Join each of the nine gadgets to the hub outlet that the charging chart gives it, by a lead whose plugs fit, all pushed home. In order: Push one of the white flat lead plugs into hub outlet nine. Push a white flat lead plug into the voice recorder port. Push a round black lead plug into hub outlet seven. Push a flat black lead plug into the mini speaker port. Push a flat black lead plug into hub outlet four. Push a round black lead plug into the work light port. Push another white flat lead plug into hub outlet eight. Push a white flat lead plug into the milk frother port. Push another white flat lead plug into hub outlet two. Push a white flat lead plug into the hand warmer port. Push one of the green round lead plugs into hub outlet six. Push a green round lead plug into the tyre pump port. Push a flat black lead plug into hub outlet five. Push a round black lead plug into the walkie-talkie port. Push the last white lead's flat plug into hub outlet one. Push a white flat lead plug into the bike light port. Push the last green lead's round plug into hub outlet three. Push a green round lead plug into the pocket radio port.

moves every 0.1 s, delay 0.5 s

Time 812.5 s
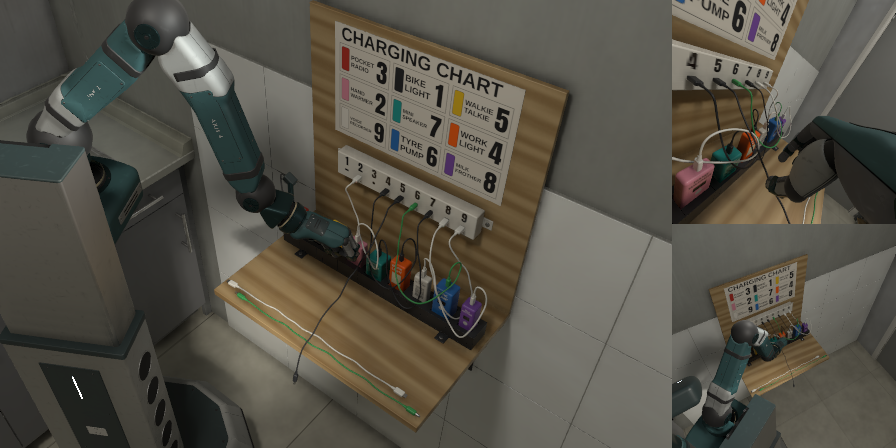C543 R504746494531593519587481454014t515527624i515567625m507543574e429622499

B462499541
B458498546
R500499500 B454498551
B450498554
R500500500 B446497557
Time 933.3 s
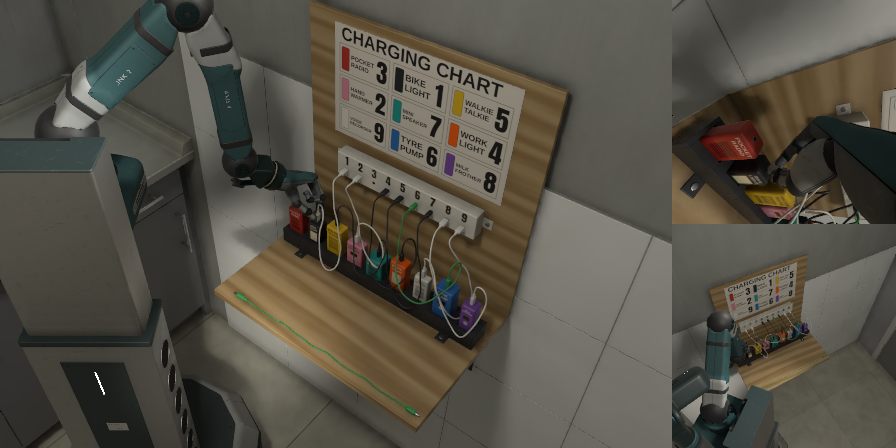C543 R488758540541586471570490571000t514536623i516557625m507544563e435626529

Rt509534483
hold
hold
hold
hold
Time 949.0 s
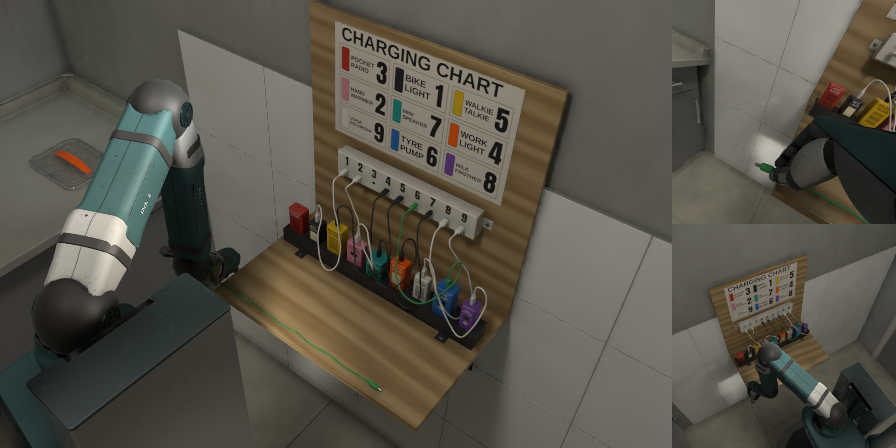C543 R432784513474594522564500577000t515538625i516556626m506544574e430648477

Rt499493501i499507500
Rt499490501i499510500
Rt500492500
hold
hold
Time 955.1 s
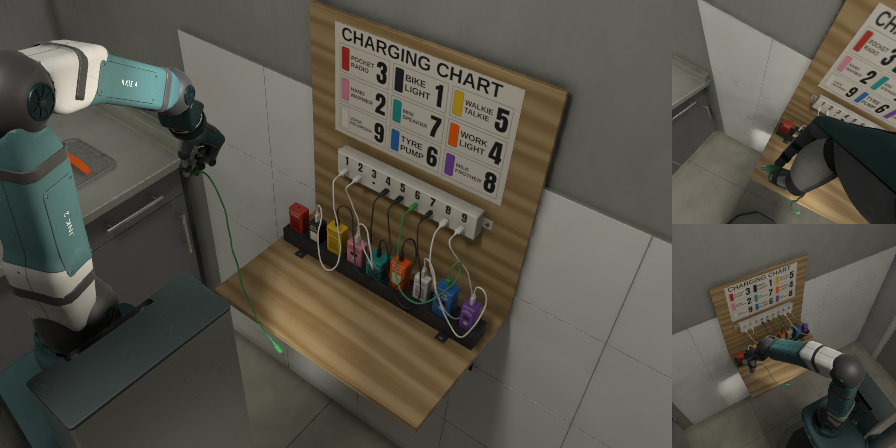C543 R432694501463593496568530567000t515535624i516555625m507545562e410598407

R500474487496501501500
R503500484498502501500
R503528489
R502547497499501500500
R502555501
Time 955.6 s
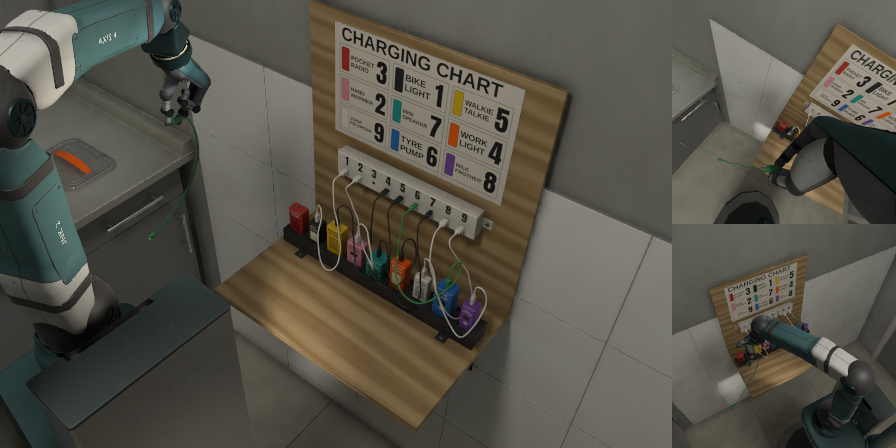C543 R429663498461591486566538565000t515535624i516555625m507545562e407598399

R502556502
R501556500
R501556500
R501556501
R503555501501501500500
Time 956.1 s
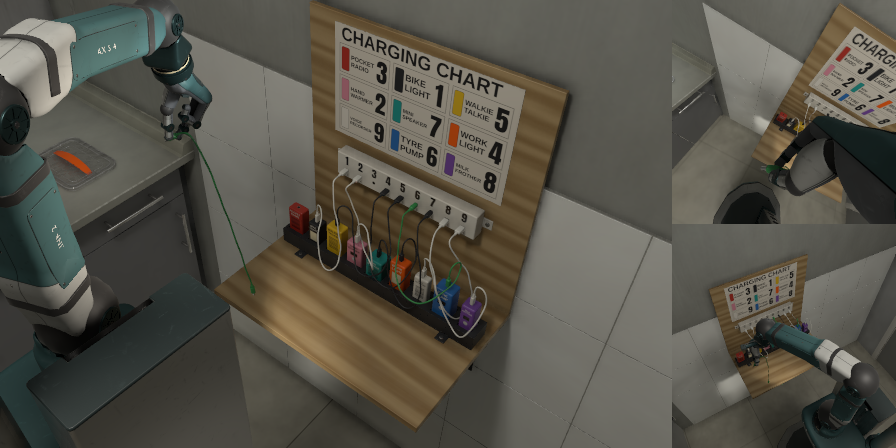C543 R430672493459590484567541562000t515535624i516555625m507545562e407598397

R511553500504503499500
R521548499507506497500
R538533498512511495500
R553519496517515493500
R560510495519517491500
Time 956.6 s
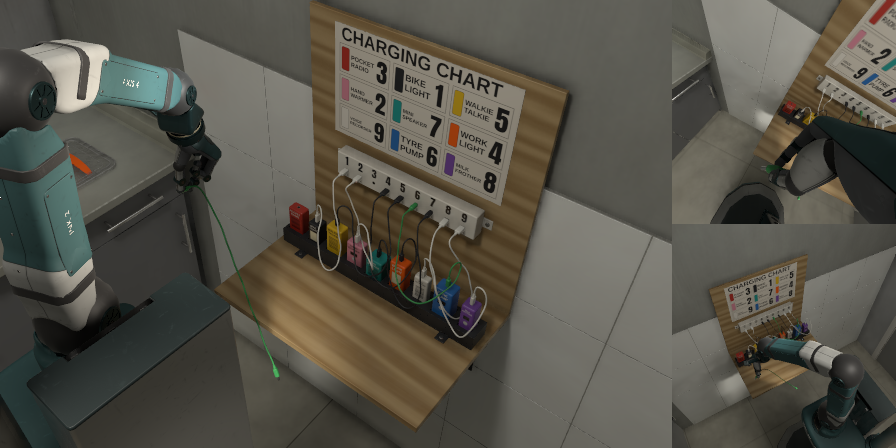C543 R430702493459590484567541561000t515535624i516555625m507545562e410598408

R562507494519516489500
R563506495519515488500
R563507495518515487500
R563507494518514486500
R561507494516513486500
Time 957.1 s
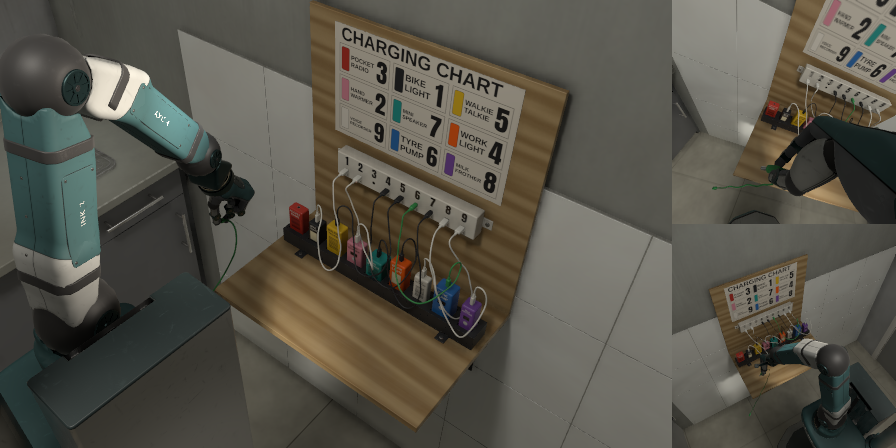C543 R447721494466593509580525555000t515535624i516555625m507545562e416600419

R551506495513510488500
R537504497510507491500
R521501497506504494500
hold
hold
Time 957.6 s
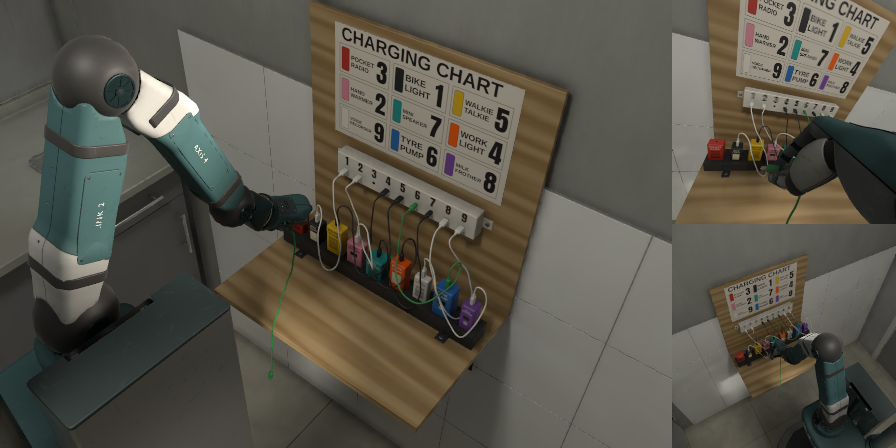C543 R479725493492589545594491534000t516535624i516555625m507545562e428603426

hold
hold
R501500500
R501500500
R501500500
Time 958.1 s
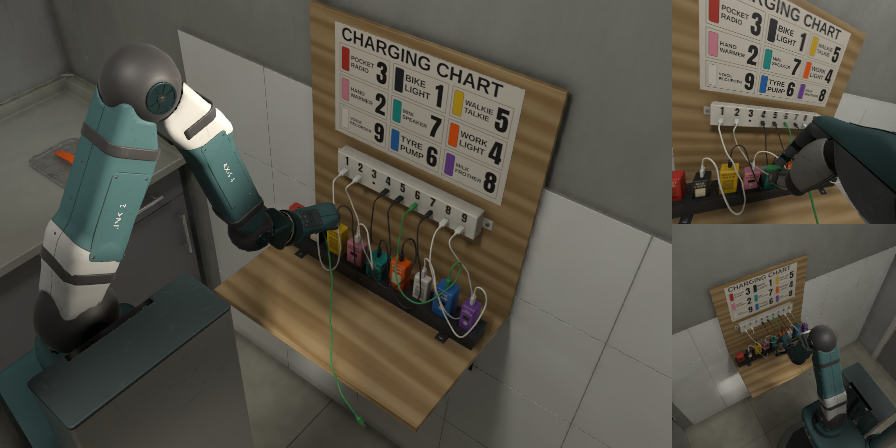C543 R492726493506583555594477524000t516535624i516555625m507545562e439609431

R501500500
hold
hold
hold
B502500498
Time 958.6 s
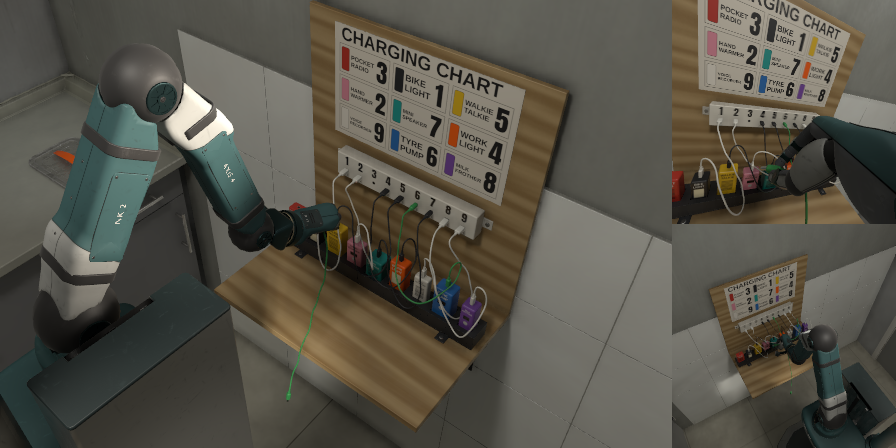C543 R493726493506583555594477524000t516535624i516555625m507545562e439609431

B509500493
B521500485
B532499477
B542499470
R500500500 B551498465
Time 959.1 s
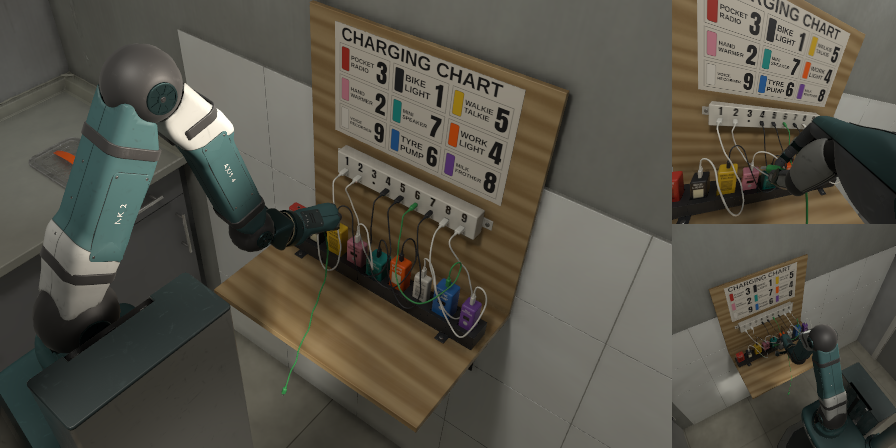C543 R493726493506583555594477524000t516535624i516555625m507545562e440609431

B559498459
R500500500 B564498455
B567497453
R501500500500500500500 B567497451
B566497453
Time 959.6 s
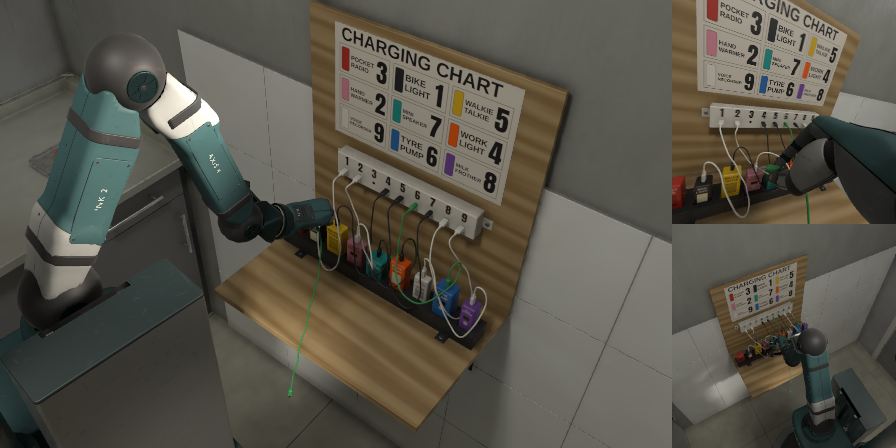C543 R489726497510583554596477517000t516535624i516555625m507545562e433609439

B563497456
B558498460
B550498466
B541499471
B531499478
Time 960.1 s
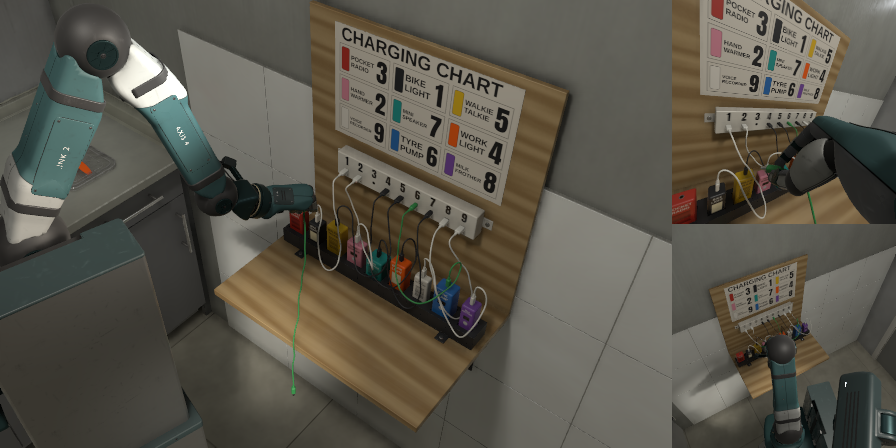C543 R483726509520583552597477500000t516535624i516555625m507545562e417609460

R500500499 B520499486
R500500500 B509500493
B505500493
B511499481
B520499466
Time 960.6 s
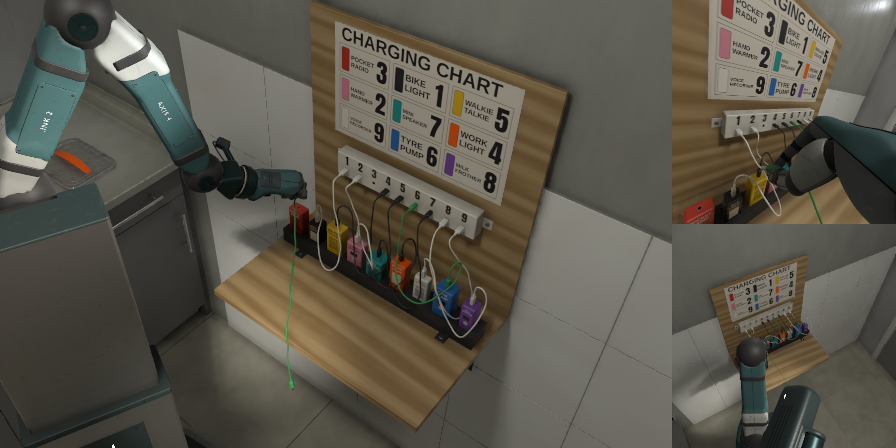C543 R479726519527583548596477487000t516535624i516555625m507545562e407609481

R499500503 B529499455
B536498446
R500500499 B541497436
R500500499 B545497430
B548497427
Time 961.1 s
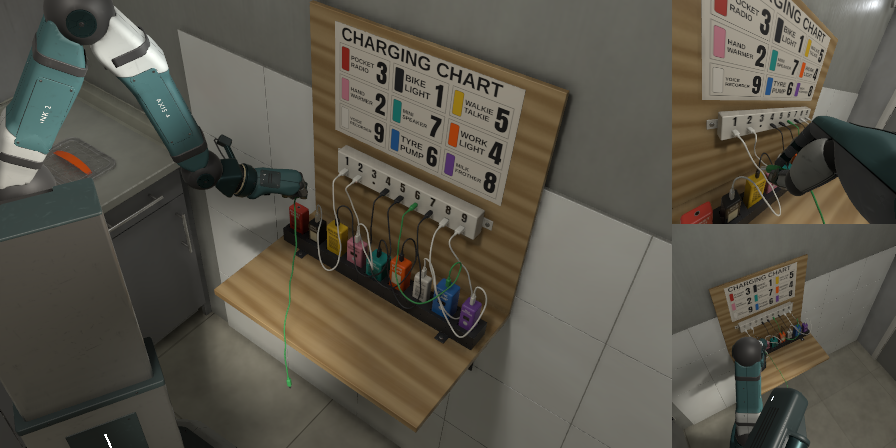C543 R480726518529583547596477481000t516535624i516555625m507545562e405609486

B549496424
B547496424
B544497431
B541497438
B536498445
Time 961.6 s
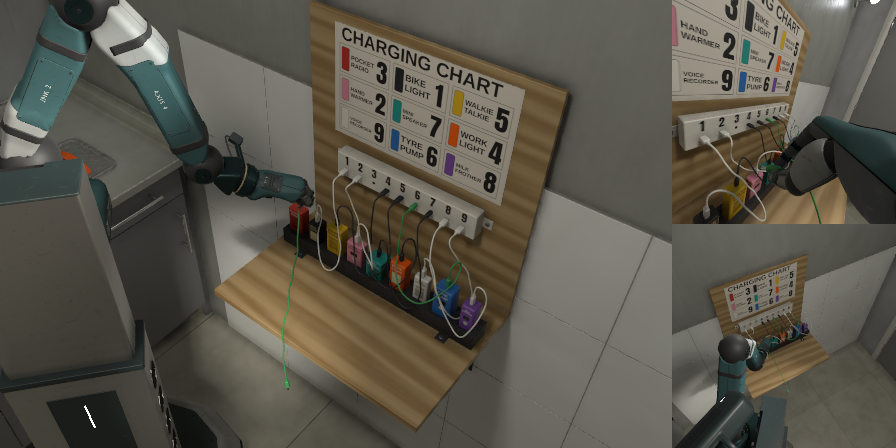C543 R484726512539583539589477460000t516535624i516555625m507545562e404609496

B529498456
R500500499 B520499469
R500500499 B511499482
hold
R500500500
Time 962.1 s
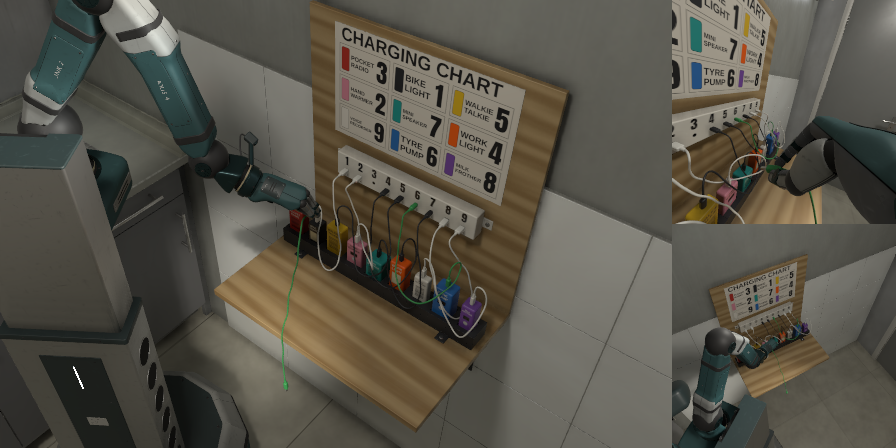C543 R488726504548583527575477438000t516535624i516555625m507545562e406609509

R500500500
hold
hold
hold
hold
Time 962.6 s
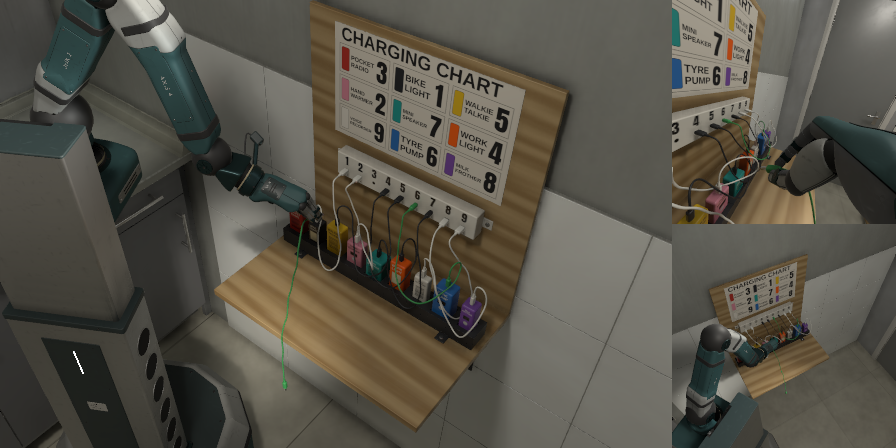C543 R488726502550583524570477433000t516535624i516555625m507545562e408609515

hold
hold
R497501490499503493500 B500500500
R494503479499507485500
R490506467498510476500
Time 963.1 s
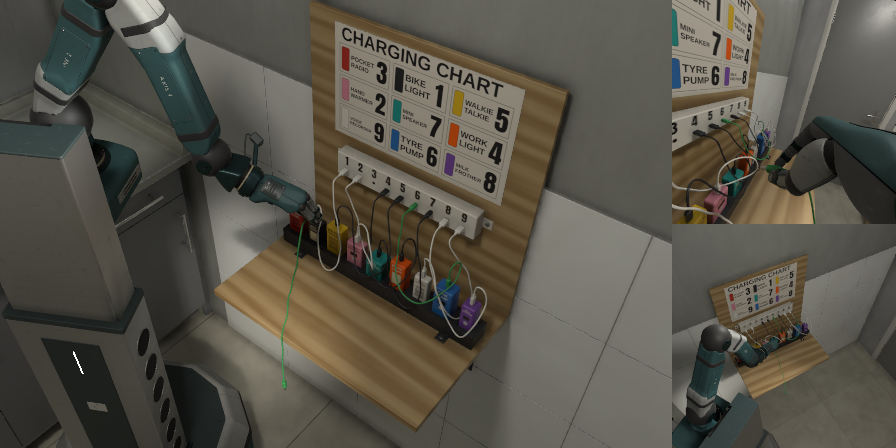C543 R488726501550583524570477433000t516535624i516555625m507545562e408609514

R489507460496512469500
R495508474496508469500
R504507495496502473500
R512504519498495483500
R517502535499491493500
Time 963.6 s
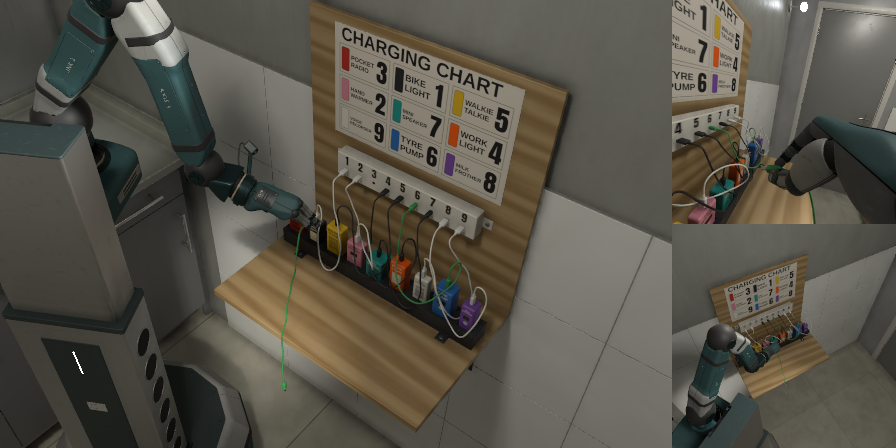C543 R487726495563575519562467429000t516535624i516555625m507545562e412612512

R520500542500490498500t501513496i502488496
R521500543500489500500
R522500543501489500500
R522502543503490502500
R525508539509491506500
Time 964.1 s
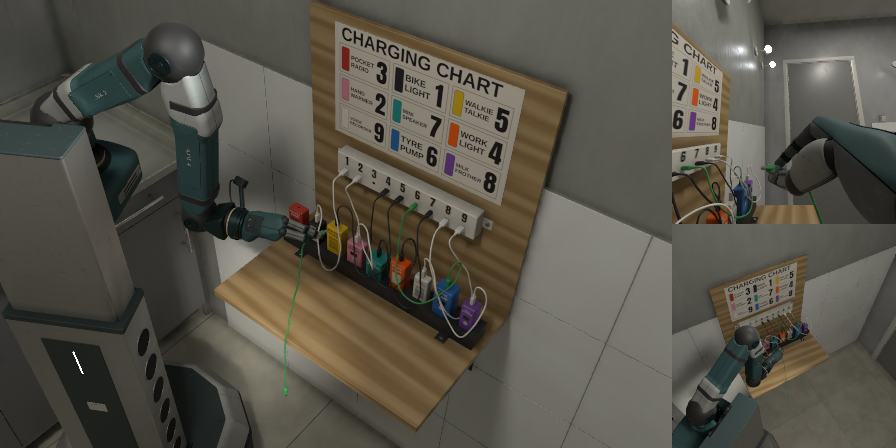C543 R490728492589544513539442428000t516535624i516555625m507545562e433635501

R527512535516493511500
R526510529519496515500
R522505524518498518500
R515500517514499516500
R509498511509500512500
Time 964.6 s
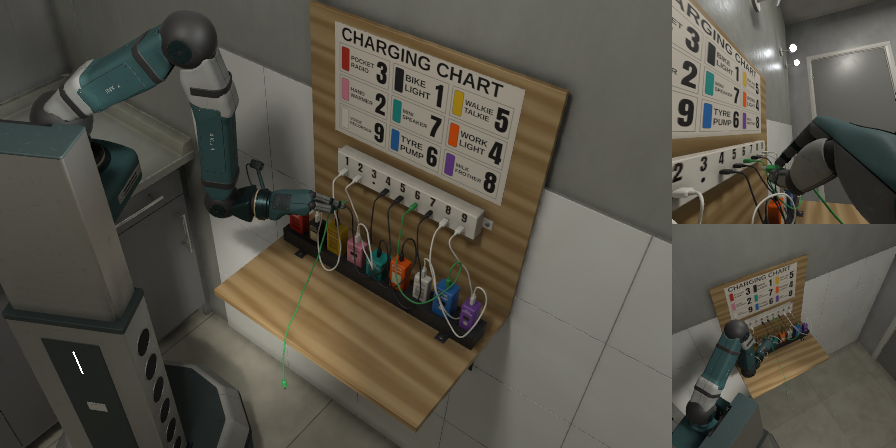C543 R501729515584544531553445435000t516536624i516555626m507545562e437636514

R505499506505500507500
hold
R500499500500500501500
hold
R500500499
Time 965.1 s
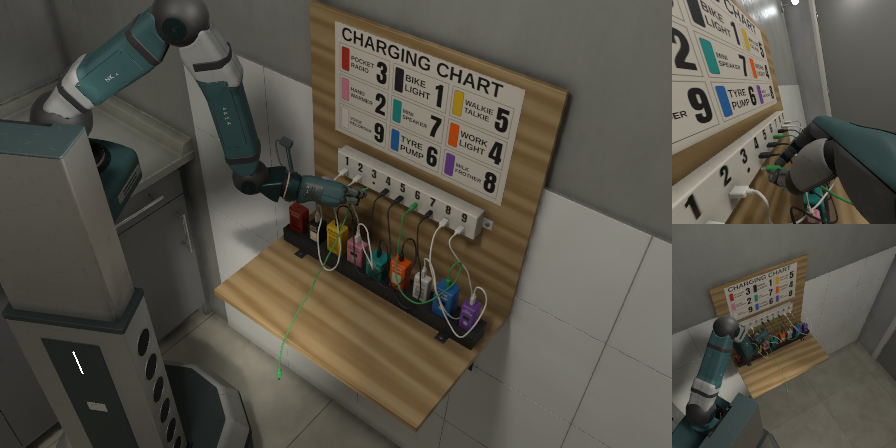C543 R512733528570552550566481427000t515536624i516555626m507545562e433630522

hold
hold
hold
R500500501
hold
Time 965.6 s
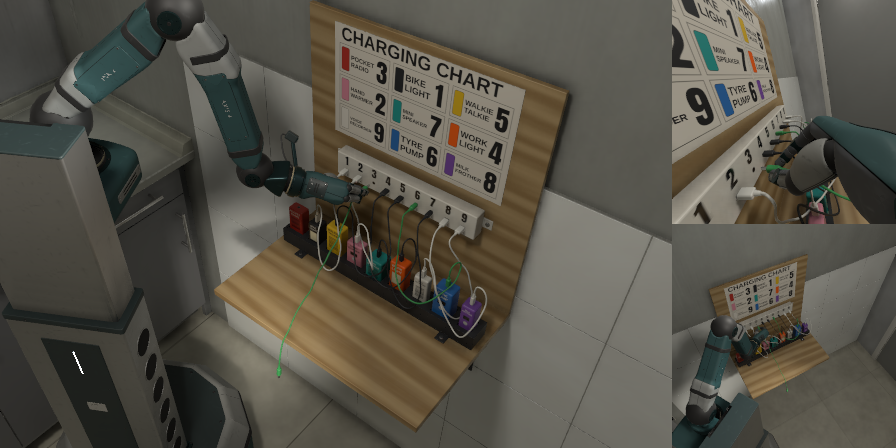C543 R513733529567554551567487427000t515536624i516555626m507545562e431627523

hold
hold
hold
hold
hold
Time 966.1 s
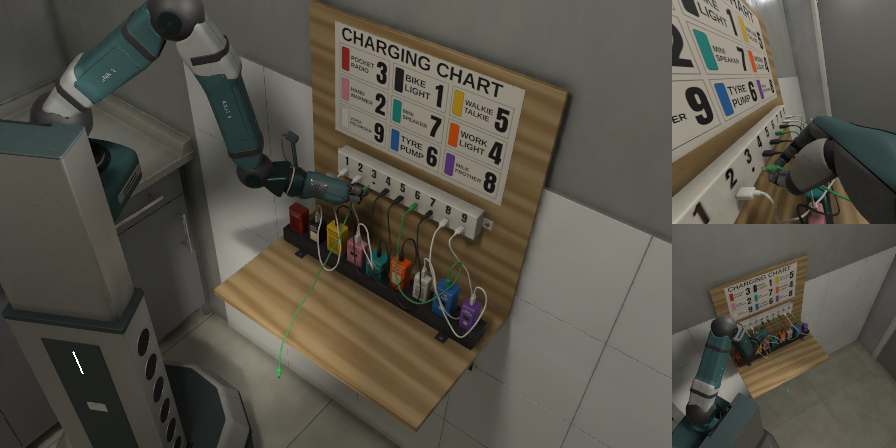C543 R513733529567554551567487427000t515536624i516555626m507545562e431627523

hold
hold
hold
R499500500
hold
hold
R500499500
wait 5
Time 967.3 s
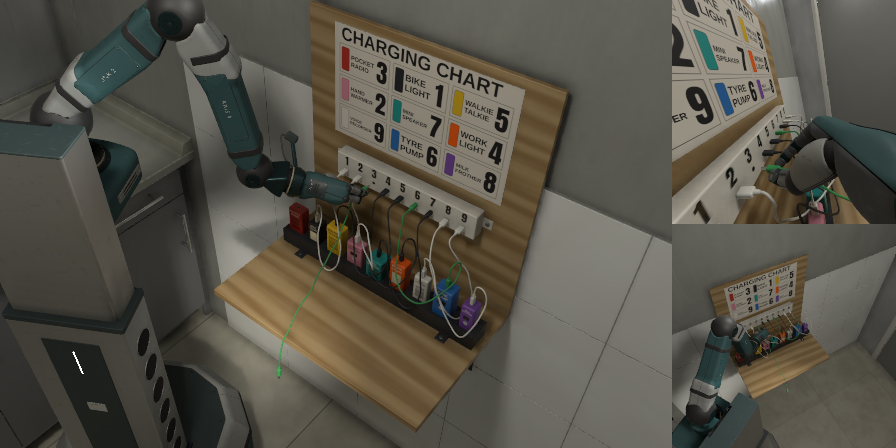C543 R513733529567554551567487427000t515536624i516555626m507545562e431627523

R502500502502500503500
R505501504503500506500
R506501505504500508500
R505501505504501508500
R504499504
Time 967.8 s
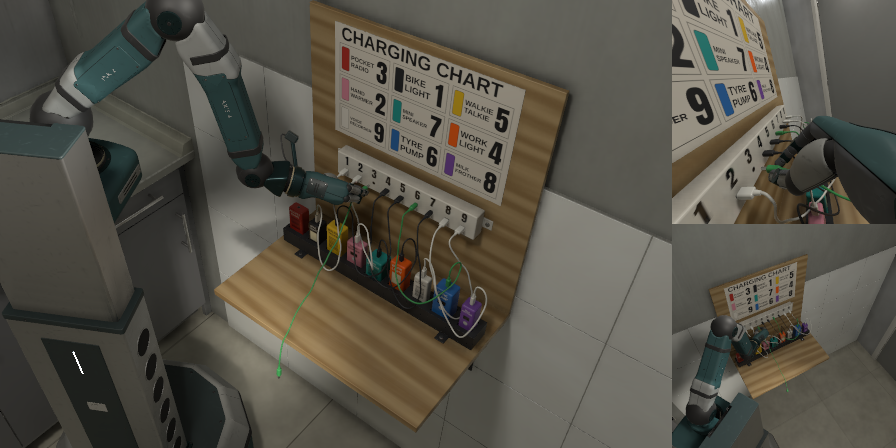C543 R513733529567554551567486427000t515536624i516555626m507545562e431627523

R503499504501500502500
R502500503
R502500502
hold
hold
